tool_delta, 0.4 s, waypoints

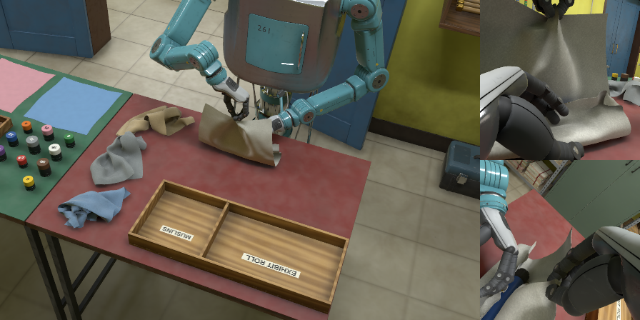R 49 1076 1277, 0 100 0, 93 0 -36, 0, tips 16 43 122, 21 57 125, 4 52 122. L 81 1221 1352, -84 53 11, 33 34 88, 37, tips 15 -21 124, 21 -73 125, 4 -72 125. Base. Camera 2025, 4 70 71, 100 -6 0

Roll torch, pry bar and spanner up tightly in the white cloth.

R500500500t502513494i500488496m500500500 L502489498502500502500t500500500i500501500m500500500
